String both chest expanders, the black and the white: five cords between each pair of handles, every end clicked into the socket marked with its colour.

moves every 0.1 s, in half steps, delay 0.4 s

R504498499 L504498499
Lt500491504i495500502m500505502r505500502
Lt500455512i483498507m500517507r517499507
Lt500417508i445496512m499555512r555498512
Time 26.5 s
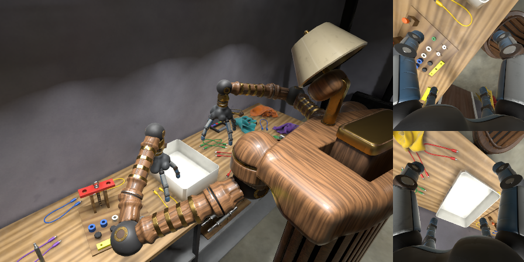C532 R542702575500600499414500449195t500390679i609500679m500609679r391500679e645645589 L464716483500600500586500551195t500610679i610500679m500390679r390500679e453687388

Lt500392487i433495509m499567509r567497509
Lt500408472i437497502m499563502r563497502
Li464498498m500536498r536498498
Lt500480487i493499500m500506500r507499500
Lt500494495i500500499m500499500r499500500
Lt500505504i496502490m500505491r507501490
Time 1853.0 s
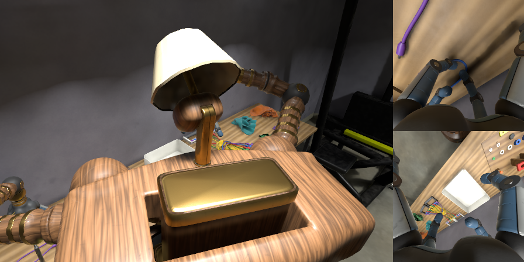C532 R507654518500600500430500572163t500352655i579501679m500535632r420500679e608606503 L308782464501600500426500432165t500650653i517500679m500466632r485500679e338669373

L532456528
L542448536
L551456545500496500500e495482535
L557472554500492498500e499488545
L561486560500488498500e500498557
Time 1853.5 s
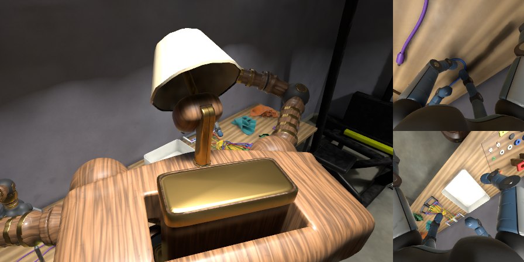C532 R507654518500600500430500572163t500352655i579501679m500535632r420500679e608606503 L305777461500600500426500433165t500650653i517500679m500466632r485500679e337665370

L562496562500486500500
L561500560500486500500
L559498556500486500500
L547498542500490500500
L530498526502494500500e505502532
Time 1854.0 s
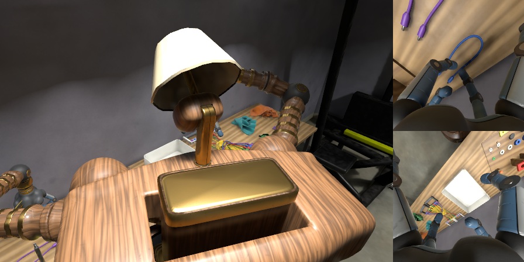C532 R507654518500600500430500572163t500352655i579501679m500535632r420500679e608606503 L318769474500600500430500428165t500650653i517500679m500466632r485500679e336661378

L514498510e502500516
hold
hold
L502496500
hold
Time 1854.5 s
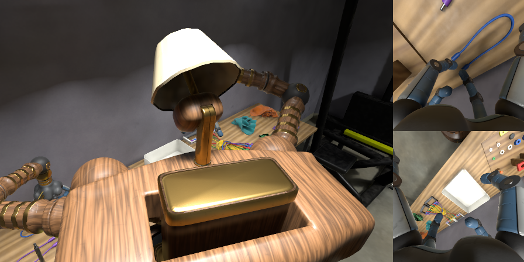C532 R507654519500600500430500572163t500352655i579501679m500535632r420500679e608606503 L331770487500600500439500421165t500650653i517500679m500466632r485500679e338663389

hold
hold
hold
Lt500498502i503500500r495500500
hold
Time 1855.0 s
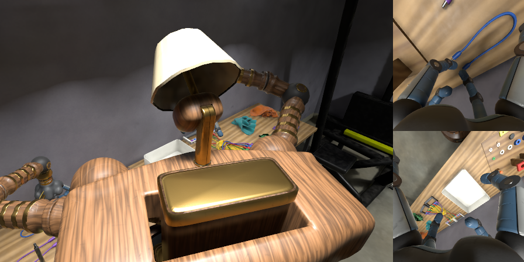C532 R507654518500600500430500572163t500352655i579501679m500535632r420500679e608606503 L331770488500600500439500421165t500650653i517500679m500466632r485500679e338663389

hold
hold
hold
hold
hold
hold
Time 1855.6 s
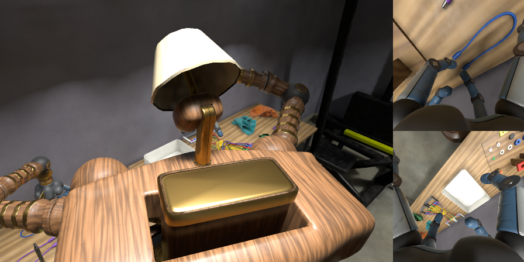C532 R507654518500600500430500572163t500352655i579501679m500535632r420500679e608606503 L331770488500600500438500421163t500649655i520500679m500466632r481500679e338663389

hold
L505508493
L506518485500502500500
L507528479
L504536475500502500500
L505538479
L504532489
L503520495
L504512499e502504514
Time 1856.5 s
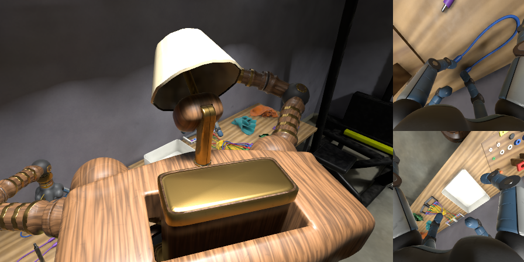C532 R507654518500600500430500572163t500352655i579501679m500535632r420500679e608606503 L332774485500600500438500422163t500649655i520500679m500466632r480500679e338665387

L502504500
hold
Li501499501r499500501
L502500498r498500502
Li501498502r497501502
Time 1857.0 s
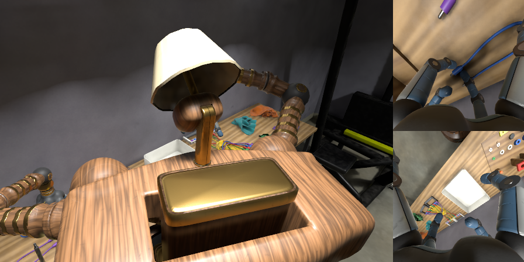C532 R507654518500600500430500572163t500352655i579501679m500535632r420500679e608606503 L333782482501600500437500422163t500649655i519500678m500466632r481500678e339670386

Li502498502
Lr496501502
Li503499502r495502502
Li504499501
hold
Li491500499r508500499
Li486500494r514499494
Lr513499494
Li495500496r506499496
hold
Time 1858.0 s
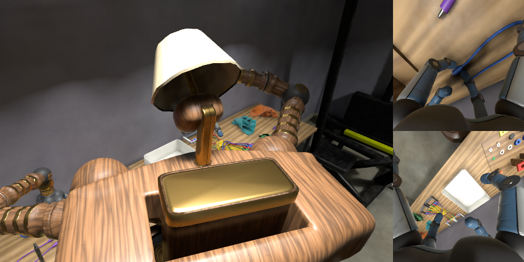C532 R507654518500600500430500572163t500352655i579501679m500535632r420500679e608606503 L332782482500600500437500422163t500649655i520500679m500466632r480501679e339669386

Lr505500498
Li495501498
Li496501498r504500498
Lr503500498
Lr503500499
hold
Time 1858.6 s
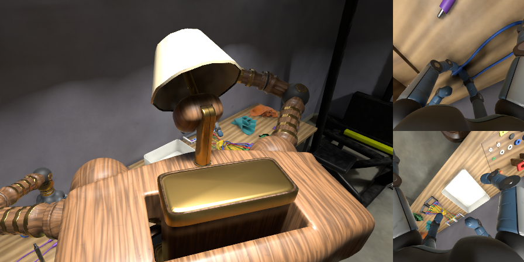C532 R507654518500600500430500572163t500352655i579501679m500535632r420500679e608606503 L332782482500600500437500422163t500649655i515500678m500466632r485500678e339669386

hold
L502490498
L502482498
L502478500r505500498
L504480499i496500498r505500498
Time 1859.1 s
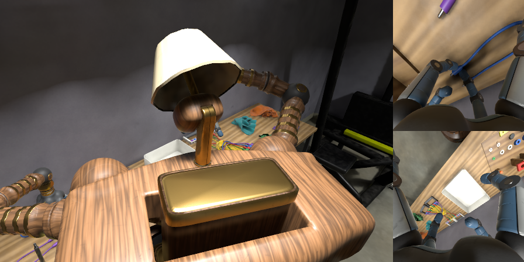C532 R507654518500600500430500572163t500352655i579501679m500535632r420500679e608606503 L333782482500600500437500422163t500649655i515500678m500466632r485500678e339669386

L502486500
hold
hold
hold
hold
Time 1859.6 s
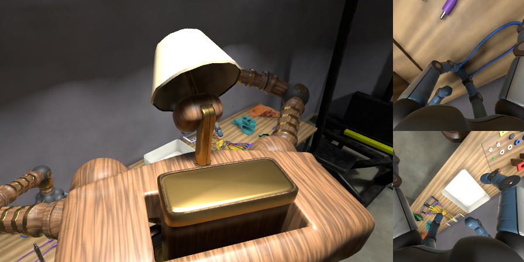C532 R507654518500600500430500572163t500352655i579501679m500535632r420500679e608606503 L333778482500600500437500422163t500649655i510500675m500466632r490500677e338668385

hold
hold
Li511500504r490500503
hold
hold
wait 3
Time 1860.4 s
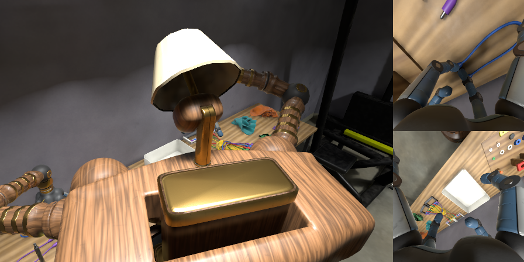C532 R507654518500600500430500572163t500352655i579501679m500535632r420500679e608606503 L332778482500600500437500422163t500649655i514500677m500466632r487500677e338667385

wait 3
L502486498
L504474499
L506464511500502502500
L509462523500504500500
L512470525498504500500
L509482523
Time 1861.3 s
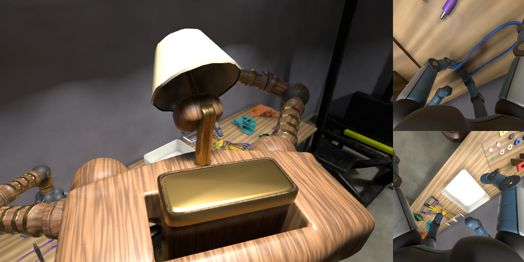C532 R507654518500600500430500572163t500352655i579501679m500535632r420500679e608606503 L332777482500600500437500422163t500649655i520500679m500466632r481500679e338667385

L506492513500502500500
hold
hold
hold
hold
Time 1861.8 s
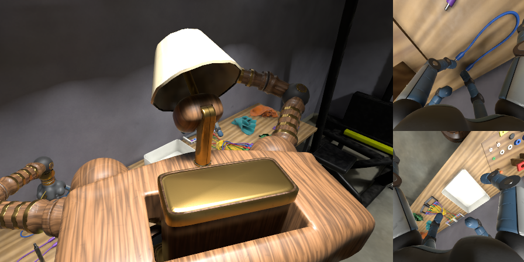C532 R507654519500600500430500572163t500352655i579501679m500535632r420500679e608606503 L334770488500600500436499424163t500649655i520500679m500466632r481500679e338663389

hold
hold
hold
hold
L499506490e501500504
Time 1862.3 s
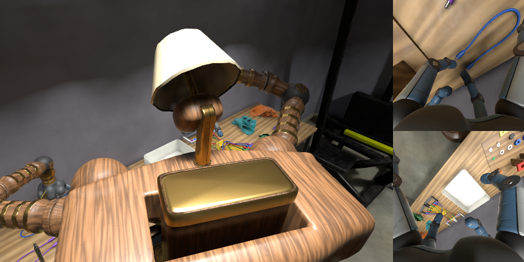C532 R507654518500600500430500572163t500352655i579501679m500535632r420500679e608606503 L334769488500600500435500424163t500649655i520500679m500466632r481500679e338664390

L497518482500498500500
L495530477
L494536475502498502500
L495536479
L500534486500498500500
L501524494
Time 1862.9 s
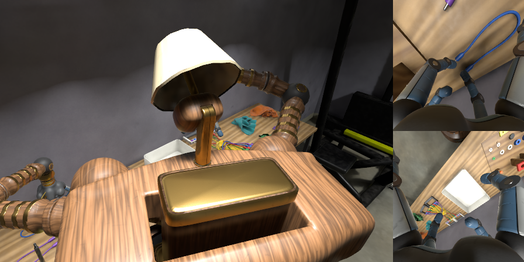C532 R507654518500600500430500572163t500352655i579501679m500535632r420500679e608606503 L334772486500600500435500424163t500649655i520500679m500466632r481500679e338664389

L502512498
hold
Li500499500r499499500
Lr498499500
Lr498498500
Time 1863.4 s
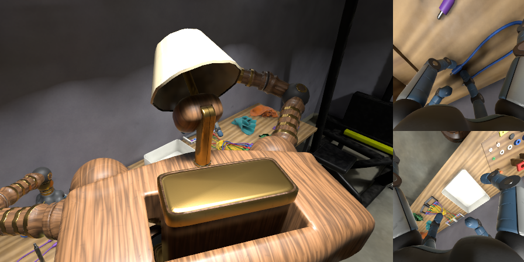C532 R507654518500600500430500572163t500352655i579501679m500535632r420500679e608606503 L332781482500600500437500423163t500649655i520500679m500466632r481500679e339670386

L504500499i500499501r497498500
hold
Lr498500501
Li502498501r501501500
hold
Li503498501r503503500
Li502499501r508502499
Li491500499r512501496
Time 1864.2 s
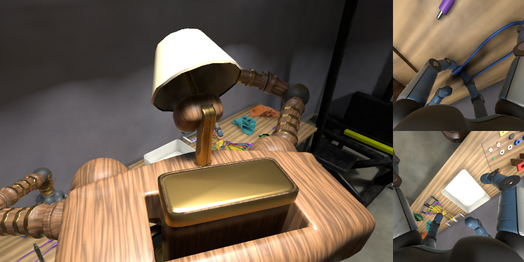C532 R507654518500600500430500572163t500352655i579501679m500535632r420500679e608606503 L332782482500600500437500423163t500649655i519500679m500466632r479499679e339670386

Li487500495r513500494
hold
Li491500495
Li493500496
hold
hold
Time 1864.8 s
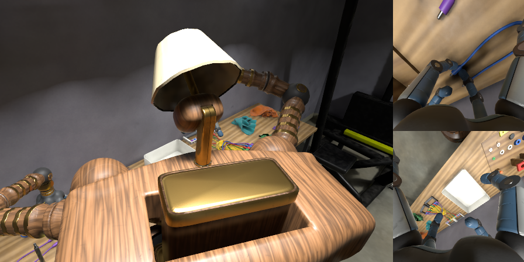C532 R507654518500600500430500572163t500352655i579501679m500535632r420500679e608606503 L332782482500600500437500423163t500649655i515500679m500466632r487501677e339670386

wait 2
L502492498e499492508
L502482498
L504478499
L504478499
L502484498
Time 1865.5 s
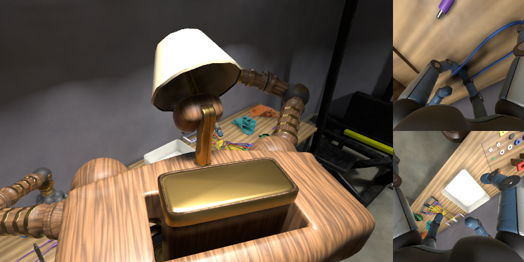C532 R507654518500600500430500572163t500352655i579501679m500535632r420500679e608606503 L332782482500600500437500423163t500649655i515500678m500466632r487501677e339670386

hold
hold
L502498500
hold
hold
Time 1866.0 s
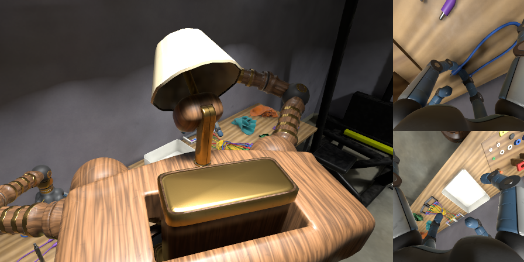C532 R507654518500600500430500572163t500352655i579501679m500535632r420500679e608606503 L332778482500600500437500423163t500649655i515500678m500466632r487501677e338667385

hold
L502486500
L500470500
L500454500
L500444498e494468499
L498436498e494464499
L498430498e494464501
L498426498e494462503
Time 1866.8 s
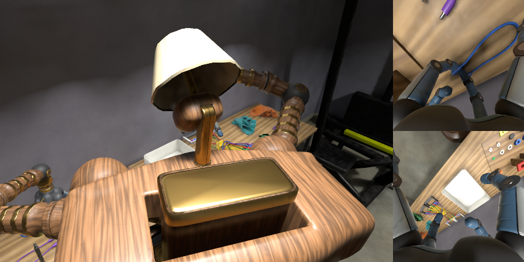C532 R507654518500600500430500572163t500352655i579501679m500535632r420500679e608606503 L332775482500600500437500423163t500649655i515500678m500466632r487501677e338666385

L498424498e495462497
L497416496e495456497
L495410495500498500500e496452499
L497406492500496498500e497452496
Re497500505 L497406492500496498500e499454496
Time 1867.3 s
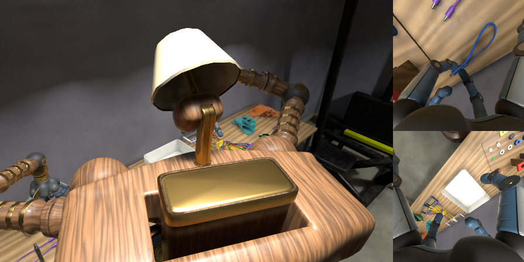C532 R507654518500600500430500572163t500352655i579501679m500535632r420500679e608606503 L331758482499600500437500423163t500649655i515500678m500466632r487501677e336655382

L495404493498496500500e500450500
L495406493498496500500e502454498
L495404495500496498500e504452497
L495404495500496498500e504458499
L497396496500496500500e505452505
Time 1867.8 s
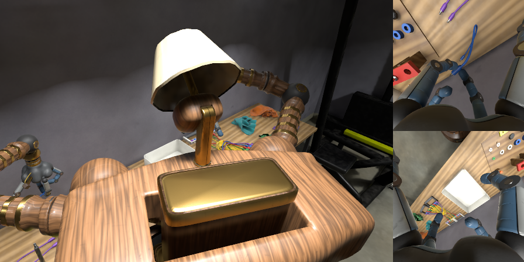C532 R507654518500600500430500572163t500352655i579501679m500535632r420500679e608606503 L329733481500600501438500421163t500649655i515500678m500466632r487501677e335641378

L499396496500496500500e507446507
L501394496500494500500e509446509
L502388498498494500500e512444510
L502388500498494498500e512446514
L504388499500494498500e514446514
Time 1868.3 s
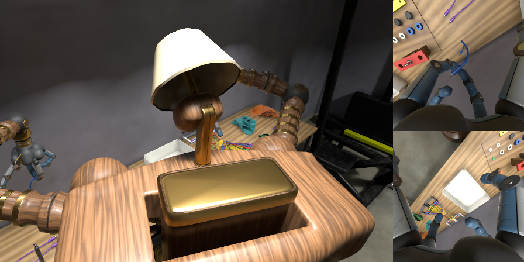C532 R507654518500600500430500572163t500352655i579501679m500535632r420500679e608606503 L327706480500600501442500419163t500649655i515500678m500466632r487501677e336627375

L504390497500494500500e516448514
L504388497500494500500e517450518
L504388499500494500500e517450522
L504390499498494500500e520450525
L504400497498494500500e520456525
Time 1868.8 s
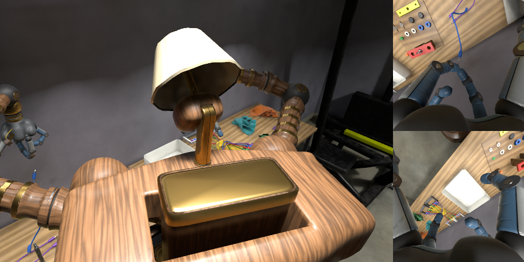C532 R507654518500600500430500572163t500352655i579501679m500535632r420500679e608606503 L327676480500600500446500416163t500649655i510500676m500466632r493501674e339611375

L504414499500496500500e518464524
L502440498500496500500e513474520
L502464498
L504482497
hold
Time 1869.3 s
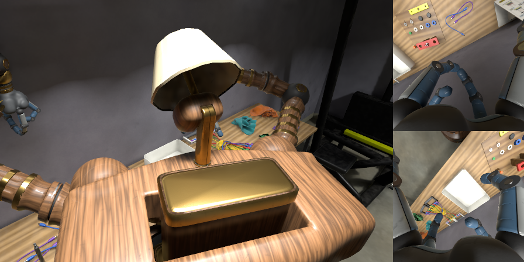C532 R507654518500600500430500572163t500352655i579501679m500535632r420500679e608606503 L327646480500600500451500413163t500649655i510500676m500466632r493501674e344597378

hold
hold
hold
hold
hold
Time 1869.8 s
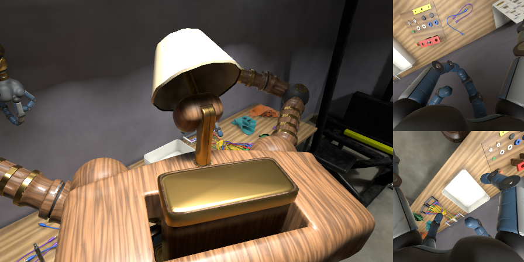C532 R507654518500600500430500572163t500352655i579501679m500535632r420500679e608606503 L327637480500600500453500412163t500649655i510500676m500466632r493501674e346592380

hold
L504512497500494500500
L503528495500486500500
L503548492500476500500e493514493
L502562490500468500500e490518489
L502570490500464500500e488524490
L505574491502462500500e488526490
L504576489502462500500e489526492
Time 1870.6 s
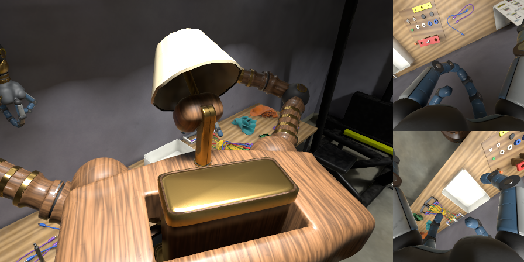C532 R507654518500600500430500572163t500352655i579501679m500535632r420500679e608606503 L327640479500600500458500409163t500649655i510500676m500466632r493501674e346594379

L502574490500462500500e483544492
L504574489500464500500e477562495
L504576489500464500500
L503574492500462500500
L503574492502462500500e492530497
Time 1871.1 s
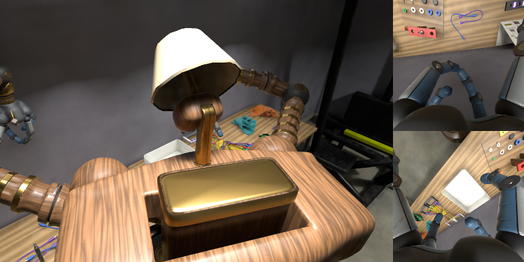C532 R507654518500600500430500572163t500352655i579501679m500535632r420500679e608606503 L327661477500600500491500400163t500649655i510500676m500466632r493501674e343599374

L504574489502464502500e492530497
L504572489500464502500e492530499
L502572490500464500500e492530501
L502574490500464500500e492534501
L502576490502462500500e492536501
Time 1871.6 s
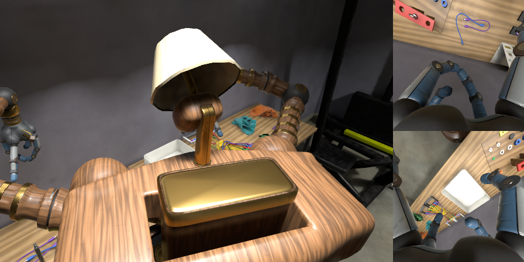C532 R507654518500600500430500572163t500352655i579501679m500535632r420500679e608606503 L327683475500600500528500404163t500649655i510500676m500466632r493501674e339611371

L503574492502462500500e493536505
L504574489500464500500e493538507
L504574489500464502500e494536503
L503578492502464502500e493540509
L497580492502464500500e494546511
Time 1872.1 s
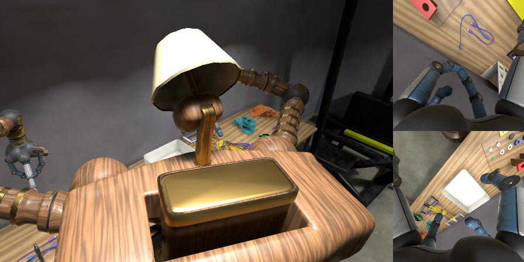C532 R507654518500600500430500572163t500352655i579501679m500535632r420500679e608606503 L327707472500600500563499423163t500649655i510500676m500466632r493501674e337621369

L493588493500466500500e495550509
L489592492500470500500e496558511
L483586494500478502500e496556515
L479582497502482502500e498550514
L479582497502484502500e500552516
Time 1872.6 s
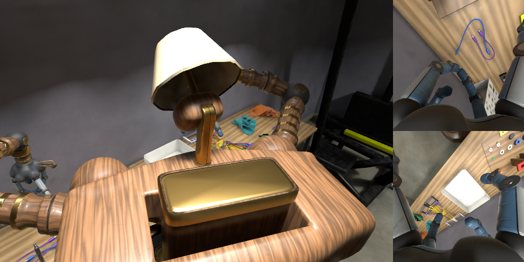C532 R507654518500600500430500572163t500352655i579501679m500535632r420500679e608607503 L327729470501600500586499450163t500649655i510500676m500466632r493501674e335633370

L479580497500486502500e501558522
L478576499500488502500e503550520
L480572499500490502500e504548524
L484552500502492502500
L492530499502494502500
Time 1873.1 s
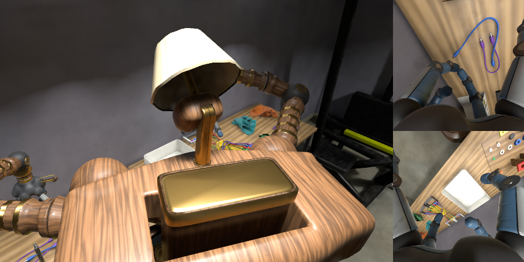C532 R507654518500600500430500572163t500352655i579501679m500535632r420500679e608606503 L322752470501600500594499467163t500649655i510500676m500466632r493501674e335645372

L497512496
hold
hold
L502498500
hold
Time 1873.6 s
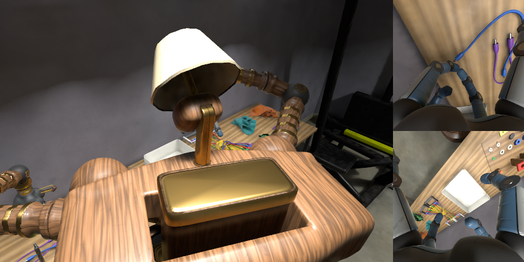C532 R507654519500600500430500572163t500352655i579501679m500535632r420500679e608606503 L317769470501600500597499476163t500649655i510500676m500466632r493501674e335656376

hold
hold
hold
Li510500503r488499505
hold
hold
